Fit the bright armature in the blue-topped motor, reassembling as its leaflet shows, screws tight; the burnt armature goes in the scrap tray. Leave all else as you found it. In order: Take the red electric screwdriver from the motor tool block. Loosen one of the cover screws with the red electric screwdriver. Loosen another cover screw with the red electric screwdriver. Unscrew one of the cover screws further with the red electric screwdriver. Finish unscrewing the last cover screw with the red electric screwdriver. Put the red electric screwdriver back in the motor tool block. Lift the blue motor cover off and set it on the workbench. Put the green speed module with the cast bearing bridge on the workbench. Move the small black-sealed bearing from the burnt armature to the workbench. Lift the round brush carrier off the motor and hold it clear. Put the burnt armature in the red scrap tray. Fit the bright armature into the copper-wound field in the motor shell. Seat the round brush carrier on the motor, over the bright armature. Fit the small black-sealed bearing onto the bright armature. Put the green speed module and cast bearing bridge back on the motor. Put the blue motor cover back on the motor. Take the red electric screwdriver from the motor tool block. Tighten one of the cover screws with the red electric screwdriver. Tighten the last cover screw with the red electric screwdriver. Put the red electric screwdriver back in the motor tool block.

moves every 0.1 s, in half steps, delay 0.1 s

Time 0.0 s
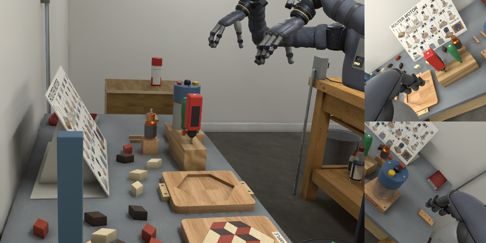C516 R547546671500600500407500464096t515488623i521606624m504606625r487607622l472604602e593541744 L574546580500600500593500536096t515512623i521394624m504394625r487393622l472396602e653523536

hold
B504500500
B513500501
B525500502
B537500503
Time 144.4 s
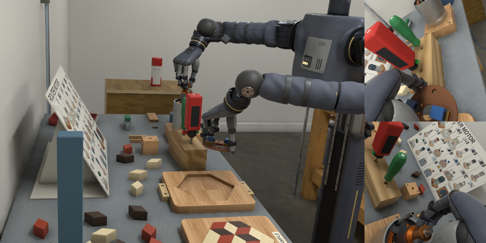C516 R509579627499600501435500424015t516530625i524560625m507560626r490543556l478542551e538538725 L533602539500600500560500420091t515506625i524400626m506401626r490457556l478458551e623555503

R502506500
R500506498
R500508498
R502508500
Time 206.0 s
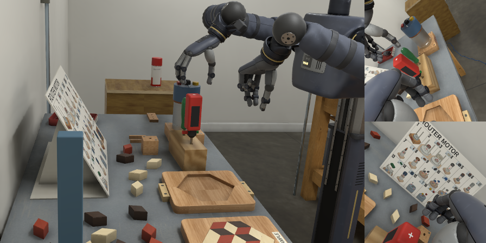C516 R514562564500600501404500472066t515507625i521587626m504587626r488588622l472590609e531521652 L553565517500600500541500409030t515475625i524431626m506431626r490460566l479461560e634541497

R500532490
R500552490500502502500e500524494
R500566492e500528494
R500572496e498536500
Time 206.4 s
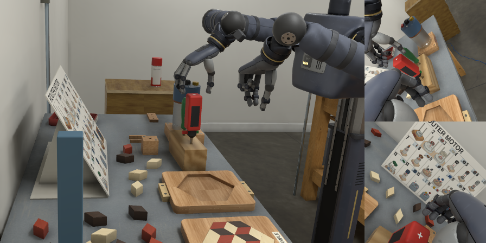C516 R514568562500600500404500472066t515507625i521587626m504587626r488588622l472590609e531524651 L553565517500600500541500409030t515475625i524431626m506431626r490460566l479461560e634541497

R500572498498500500500e498538498
R500562500e498532502
R502552502e500528498
R500538500e500516500
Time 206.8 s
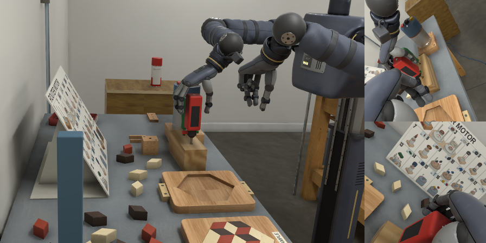C516 R514585562500600499404499472066t515507625i521587626m504587626r488588622l472590609e531532650 L553565517500600500541500409030t515475625i524431626m506431626r490460566l479461560e634541497

R500528500e500512500
R500512500e500508500 Le498496500
hold
hold
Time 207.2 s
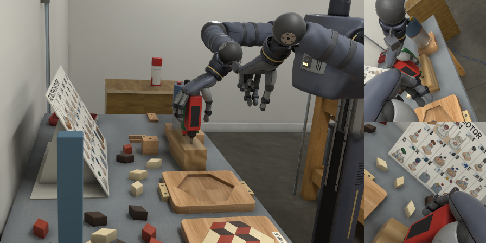C516 R514590562500600499404499472066t515507625i521587626m504587626r488588622l472590609e531535650 L553565517500600500541500409030t515475625i524431626m506431626r490460566l479461560e633542497

hold
Rt500503500i500496500m500496500r500496500l500495500
Rt500504500m500495500r500495500l500494500
Ri500496500m500495500r500495500l500495500
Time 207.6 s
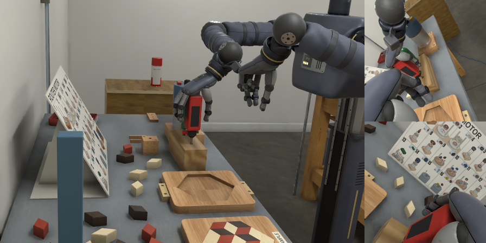C516 R514590562499600499404499472064t515507625i521586626m504586626r488587622l472588609e531535650 L553565517500600500541500409030t515475625i524431626m506431626r490460566l479461560e634541497

Rt500504500i500495500m500495500r500495500l500495500
Rt500504500i500495500m500495500r500495500l500494500
Rt500504500i500495500m500495500r500495500l500495500
Rt500504500i500495500m500494500r500495500l500495500
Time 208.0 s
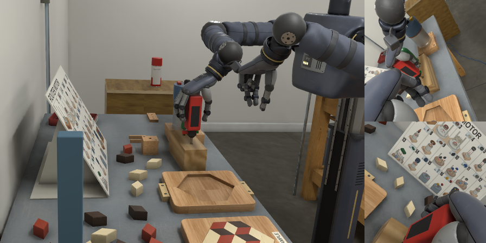C516 R514590562499600499404499472053t515512625i521580626m504580626r488580622l472580609e531535650 L553565517500600500541500409030t515475625i524431626m506431626r490460566l479461560e634541497

Rt500504500i500495500m500494500r500495500l500494500
Rt500504500i500495500m500494500r500495500l500494500
Rt500504500i500494500m500497500r500495500l500495500
Rt500499500i500494500m500500499r500495500l500495500
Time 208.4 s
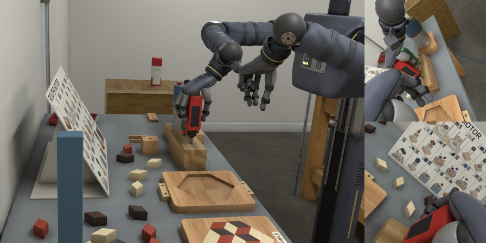C516 R514590562499600499404499472042t515517625i521574626m504573626r488574622l472573609e531535650 L553565517500600500541500409030t515475625i524431626m506431626r490460566l479461560e634541497

Rt500508499i500496499m500497499r500494500
Rt501524494i500488497m500492498r500497499
Rt503539487i499481494m500488497r500494498
Rt504540485i499478493m500488496r500493498
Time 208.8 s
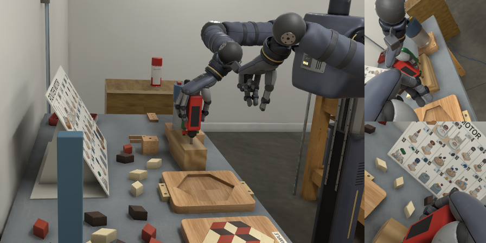C516 R514590562499600499404499472037t516520624i521572625m504572625r488571622l472569609e531535650 L553565517500600500541500409030t515475625i524431626m506431626r490460566l479461560e634541497

Rt504541484i499476492m500486495r500494498l500498500
R500496500
R500478500t502540484
R500454500i501475492m501486496r501495499 L498500504
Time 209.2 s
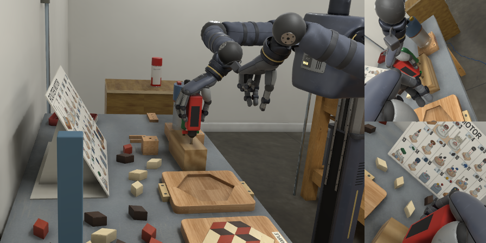C516 R514590562500600500404499472035t517521624i520572625m503571625r487570621l472567609e531535650 L553565517500600500541500409030t515475625i524431626m506431626r490460566l479461560e634541497

R500430500 L492498520
R500412502 L483498540
R500400504e504444498 L469498563
R500398508e504442504 L456500581e454500513
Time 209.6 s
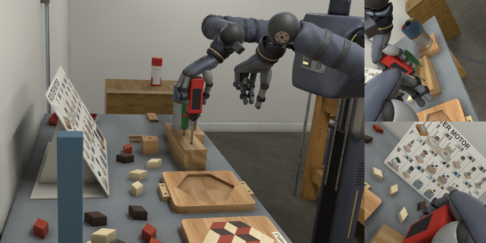C516 R514574562499600499404499472035t517521624i522571625m504571626r488570621l472567609e531529650 L550565523500600500541500409030t515475625i524431626m506431626r490460566l479461560e631541497

R497398524e500450520 L450500591
R495400544500502500500e495452536 L450498595
R495404558e495452546 L450498599
R495410568502502498500t500540484e495456556 L450498599
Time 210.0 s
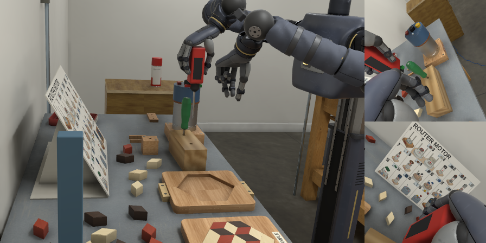C516 R514552568499600499404499473035t517521624i522571625m504571626r488570621l472567609e530517654 L539565543500600500541500409030t515475625i524431626m506431626r490460566l479461560e620541501

R494426580502502498500e493468566 L450500597
R492440590500502500500e492476578 L450500595
R490460600500504500500e492486590 L450500597
R490474608e496492596 L450500597500500500500
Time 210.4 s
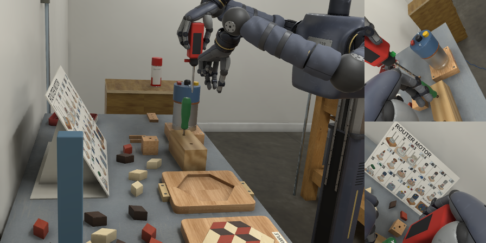C516 R512539583500600499403500474035t516521624i522571625m504571626r488571622l472567609e529510669 L529565561500600500541500409030t515475625i524431626m506431626r490460566l479461560e605541510

R492480610502502500500 L452498595
R492482610502504500500 L454498589
R492482608 L460498575
R492484604502502498500 L469500561
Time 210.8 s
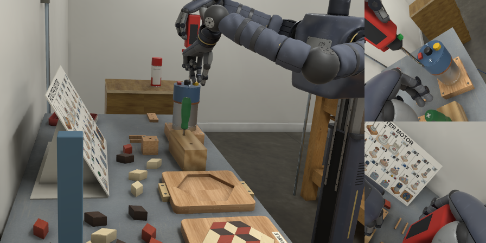C516 R510534610499600499403499477036t516521624i522571625m504571626r488571622l472567609e529510691 L517565584501600500540500409030t515475625i524431626m506431626r490460566l479461560e591540522

R494486592502504498500 L477500544
R494490578 L485500530
R497500558 L494500514
R499510538e515506540
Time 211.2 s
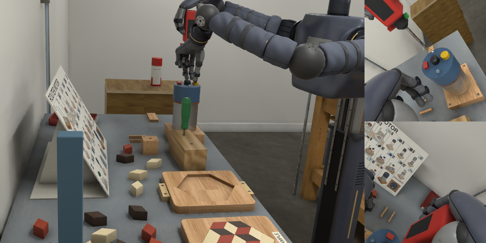C516 R508531630500600500402500479036t516521624i522571625m504571626r488571622l472567609e533513709 L512565593500600500540500409030t515475625i524431626m506431626r490460566l479461560e584539531

R500520518
R500524504
R500516500
R500504500
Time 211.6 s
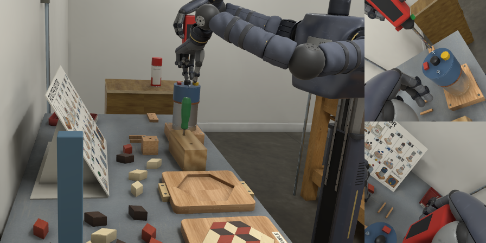C516 R508536633500600500402500479036t516521624i522571625m504571626r488571622l472567609e535515715 L512565593500600500541500409030t515475625i524431626m506431626r490460566l479461560e584539531

hold
L502498500
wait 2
R500500498
R496506498
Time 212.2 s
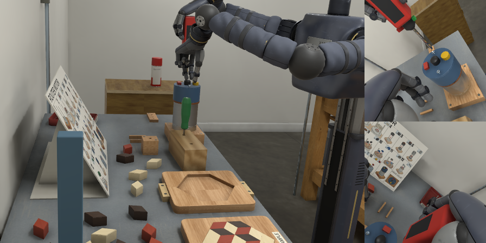C516 R508537633500600500402500479036t516521624i522571625m504571626r488571622l472567609e535515715 L512565593500600500541500409030t515475625i524431626m506431626r490460566l479461560e584539531

R494508498
R496506498500502500500
R500504500
R502504500
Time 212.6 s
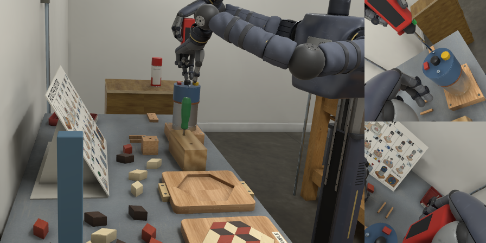C516 R507538633500600500402500480036t516521624i522571625m504571626r488571622l472567609e534516715 L512565593500600500541500409030t515475625i524431626m506431626r490460566l479461560e584539531

R502504500
R502504500
R502504500t500540484i498476492m501485494
R502508500
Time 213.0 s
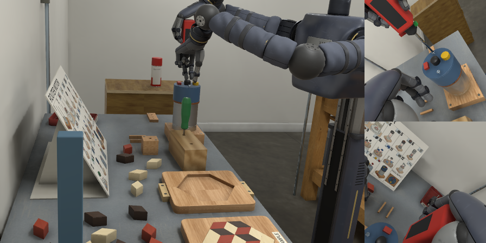C516 R507540633500600500402500480035t516521624i522571625m504571626r488571622l472567609e534517715 L512565593500600500541500409030t515475625i524431626m506431626r490460566l479461560e584539531

hold
R500510502
R500512502
hold
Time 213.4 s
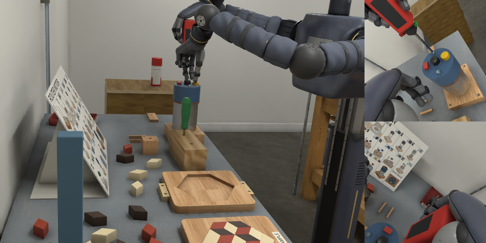C516 R507540633500600500402500480035t515521624i520571625m505571625r487571622l472567609e534517715 L512565593500600500541500409030t515475625i524431626m506431626r490460566l479461560e584539531

hold
R498512500502502498500
hold
R500512502
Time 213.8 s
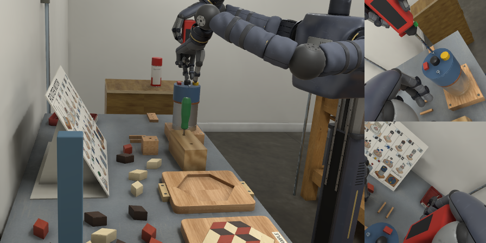C516 R507540633500600500402500480035t515521624i520571625m505571625r487571621l472567609e534517715 L512565593500600500541500409030t515475625i524431626m506431626r490460566l479461560e584539531

R500512502
R500514502
hold
hold
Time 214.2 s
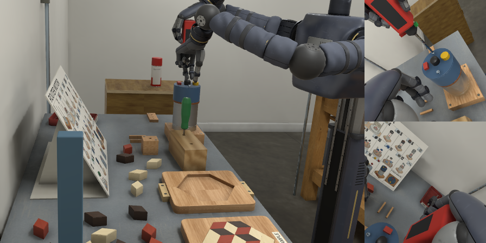C516 R507540633500600500402500481035t515521624i520571625m505571625r487571621l472567609e534517715 L512565593500600500541500409030t515475625i524431626m506431626r490460566l479461560e584539531

hold
R498514502500502498500
hold
hold
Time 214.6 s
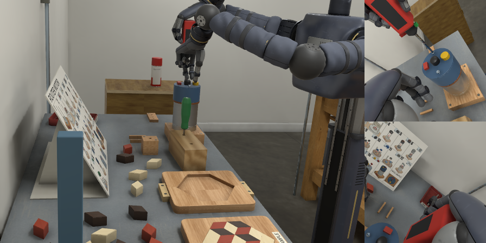C516 R507540633500600500402500481035t515521624i520571625m505571625r487571621l472567609e534517715 L512565593500600500541500409030t515475625i524431626m506431626r490460566l479461560e584539531

hold
R500514500
hold
hold
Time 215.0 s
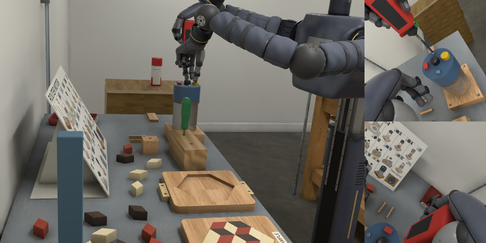C516 R507540633500600499402500482035t515521624i520571625m505571625r487571621l472567609e534517715 L512565593500600500541500409030t515475625i524431626m506431626r490460566l479461560e584539531

R500512502502502498500
R500514502
hold
hold
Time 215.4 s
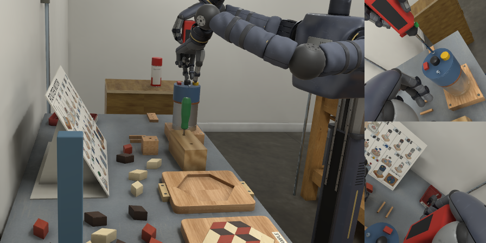C516 R507540633500600500402500482035t515521624i520571625m505571625r487571621l472567609e534517715 L512565593500600500541500409030t515475625i524431626m506431626r490460566l479461560e584539531

hold
hold
hold
R500514500
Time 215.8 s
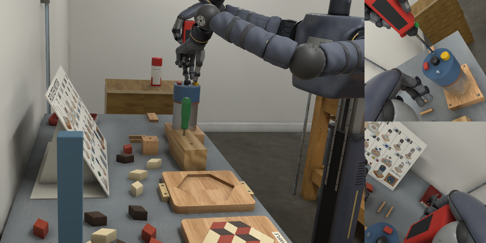C516 R507541633500600500402500482035t515521624i520571625m505571625r487571621l472567609e534517715 L512565593500600500541500409030t515475625i524431626m506431626r490460566l479461560e584539531

hold
R500514502
hold
R500514502
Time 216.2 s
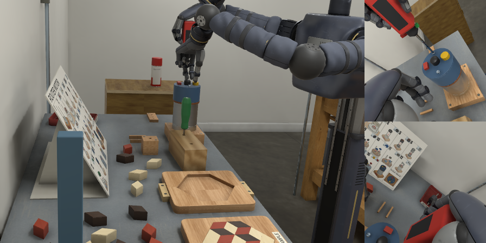C516 R507541633500600500402500482036t514521624i520571625m505571625r487571621l472567609e534517715 L512565593500600500541500409030t515475625i524431626m506431626r490460566l479461560e584539531

hold
R500514502502502498500
hold
hold
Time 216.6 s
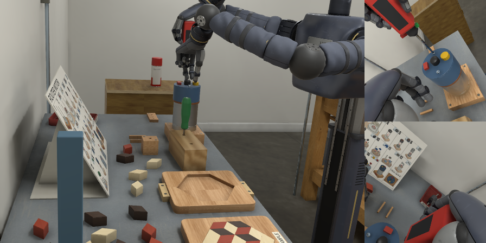C516 R507541633500600500402500482036t513521624i520571625m505572625r487572622l472567609e534517715 L512565593500600500541500409030t515475625i524431626m506431626r490460566l479461560e584539531

hold
R498498500500500500500t507540485i500478493m499484495r502492498
Rt512540486i500480494
Rt519542485i499484495
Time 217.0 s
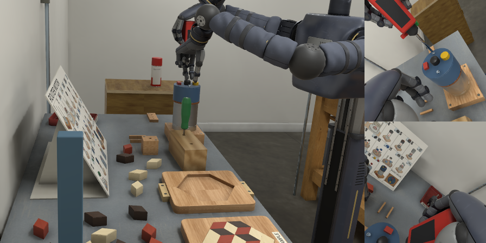C516 R507541633499600500402499481035t503520623i521567624m505572625r488575622l472567609e534517715 L512565593500600500541500409030t515475625i524431626m506431626r490460566l479461560e584539531

Rt523544485i499487496r500491498
Rt525545484
R498498502500498498500t527545484
R500498500500486498500
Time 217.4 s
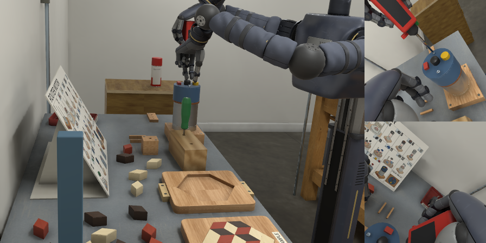C516 R507541633499600499402499479034t501519623i522565624m505571625r489575622l472567609e534518715 L512565593500600500541500409030t515475625i524431626m506431626r490460566l479461560e584539531

R502498500500476500500t527545483r499491498
R504498498500470500500
R504498498500468500500t524545482i498484495
R504498496498468500500i498482494
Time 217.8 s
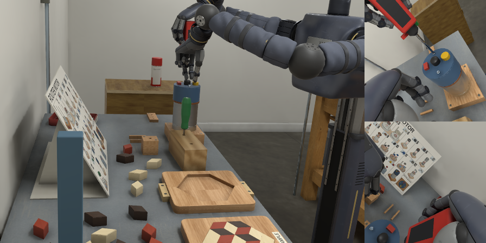C516 R507541634499600500408500462036t508519624i522568625m504572625r488574622l472567609e536519719 L512565593500600500540500409030t515475625i524431626m506431626r490460566l479461560e584539531

R504498494498468498500
R506498496498468498500t516542483i499478493r501493498
R506498498498468500500
R506496500500468500500t509541484i499476492
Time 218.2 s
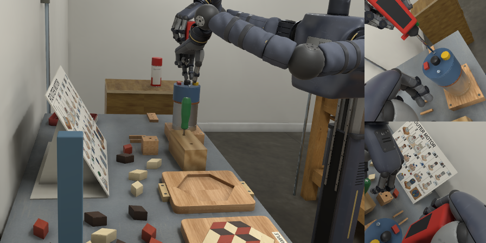C516 R508541633500600500421500439035t519521624i521571626m504571625r487570621l472567609e537522723 L512565593500600500541500409030t515475625i524431626m506431626r490460566l479461560e584539531

R506494500500476500500
R506492500t502540484i500475492r500498500
R504486500500504500500
R504480498500510500500t499539484m501488495e500484498
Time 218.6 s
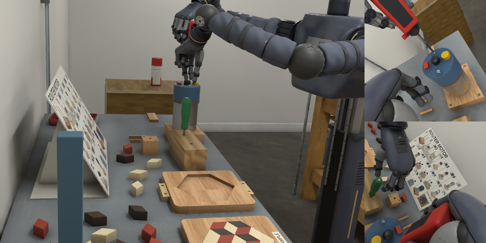C516 R508541633500600500433500426034t525522624i519572626m503569625r488566620l472567609e538524724 L512565593500600500541500409030t515475625i524431626m506431626r490460566l479461560e584539531

R502478498498510500500t498539484i500474491r500498500
Rt496540483i500476492m501488496r500497500
R506488500
hold
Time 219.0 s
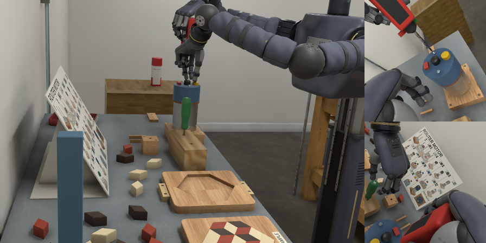C516 R508538633500600499429499429034t524522624i519572626m503569625r488566621l472567609e538522724 L512565593500600500541500409030t515475625i524431626m506431626r490460566l479461560e584539531

Rt498540484r501496499
hold
hold
R504498500
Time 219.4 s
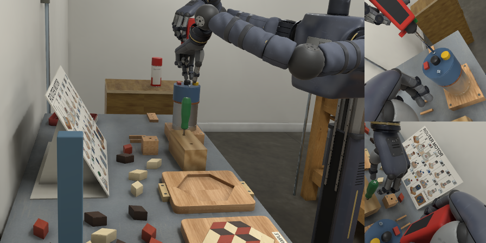C516 R508538633500600499429499429034t523522624i519572625m503570625r488567621l472567609e538522724 L512565593500600500541500409030t515475625i524431626m506431626r490460566l479461560e584539531

hold
hold
hold
R500484498500502500500
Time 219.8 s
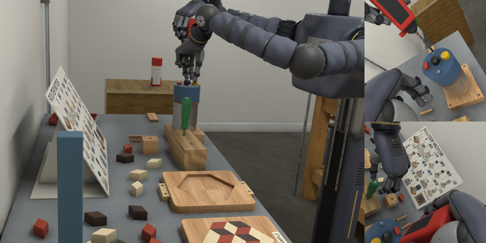C516 R509538633500600499429499429034t523522624i519572625m503570625r488567621l472567609e538522724 L512565593500600500541500409030t515475625i524431626m506431626r490460566l479461560e584539531

R502470490500506500500
R507472474502516502500
R509486460502526502500
R509494452502530502500
